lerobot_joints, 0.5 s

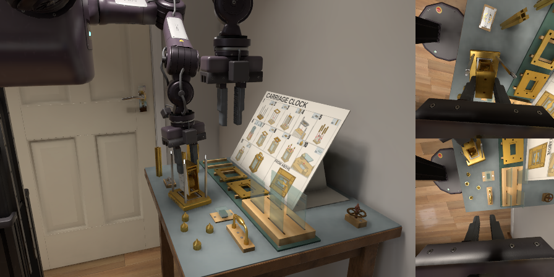R joints 119 52 -116 125 -78 13 70, 393 -207 282, 0 1 -100, 100 0 0, 20. L joints 92 10 -120 108 -60 -12 108, 355 4 105, 7 -3 -100, 97 22 6, 34. Torso joints 880. Base. Camera 168 -739 411, 30 91 -28, 95 -32 0
{"right_j1.pos": 119.4, "right_j2.pos": 52.5, "right_j3.pos": -116.3, "right_j4.pos": 125.2, "right_j5.pos": -77.7, "right_j6.pos": 12.8, "right_j7.pos": 70.1, "right_grip.pos": 19, "left_j1.pos": 91.5, "left_j2.pos": 10.0, "left_j3.pos": -120.1, "left_j4.pos": 108.0, "left_j5.pos": -59.7, "left_j6.pos": -11.8, "left_j7.pos": 108.4, "left_grip.pos": 31, "t1.pos": 880.0, "forward.pos": 0.0, "left.pos": 0.0, "turn_left.pos": 0.0}

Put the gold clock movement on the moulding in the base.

{"right_j1.pos": 119.4, "right_j2.pos": 52.5, "right_j3.pos": -116.3, "right_j4.pos": 125.2, "right_j5.pos": -77.7, "right_j6.pos": 12.7, "right_j7.pos": 70.2, "right_grip.pos": 19, "left_j1.pos": 90.3, "left_j2.pos": 9.6, "left_j3.pos": -120.9, "left_j4.pos": 107.0, "left_j5.pos": -58.9, "left_j6.pos": -12.9, "left_j7.pos": 107.9, "left_grip.pos": 0, "t1.pos": 880.1, "forward.pos": -0.1, "left.pos": -0.1, "turn_left.pos": 0.0}
